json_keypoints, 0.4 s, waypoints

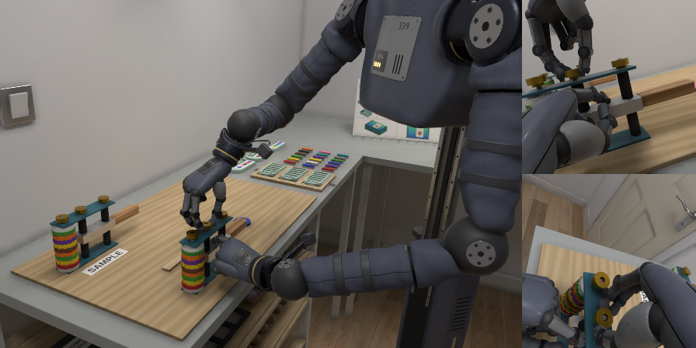R 469 -75 994, 0 1 -100, 94 33 0, 19, tips 15 28 124, 24 62 125, 6 62 124, -10 43 56, -22 42 51. L 416 -60 892, 3 -69 -73, -64 54 -54, 0, tips 33 -78 94, 29 -110 121, 6 -40 64, -10 -37 59, -22 -38 54. Camera 623 767 1423, -29 -89 -35, -96 29 4
{"right": {"points": [469.6, -75.7, 1113.9, 451.1, -81.5, 993.9, 487.5, -68.7, 993.9], "thumb": [15.0, 28.4, 123.9], "index": [24.3, 61.7, 124.8], "middle": [5.9, 62.1, 124.5], "ring": [-9.8, 42.7, 55.6], "little": [-22.0, 42.1, 50.8]}, "left": {"points": [411.6, 22.9, 979.6, 409.3, -54.1, 887.1, 422.1, -65.0, 897.9], "thumb": [32.5, -78.3, 94.3], "index": [28.8, -109.6, 121.0], "middle": [5.5, -40.1, 63.9], "ring": [-9.7, -37.3, 58.8], "little": [-22.2, -37.6, 54.5]}}

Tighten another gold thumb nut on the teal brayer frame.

{"right": {"points": [471.6, -75.5, 1113.8, 461.4, -69.9, 993.8, 482.1, -80.6, 993.8], "thumb": [15.8, 42.1, 120.0], "index": [22.4, 55.5, 122.8], "middle": [5.8, 56.9, 122.6], "ring": [-9.9, 42.4, 55.7], "little": [-21.5, 41.8, 50.9]}, "left": {"points": [412.0, 22.4, 969.3, 407.3, -51.1, 874.0, 420.3, -62.3, 884.1], "thumb": [32.9, -78.1, 94.3], "index": [21.9, -83.8, 125.6], "middle": [5.6, -40.1, 63.8], "ring": [-9.7, -37.4, 58.6], "little": [-21.6, -36.8, 54.8]}}
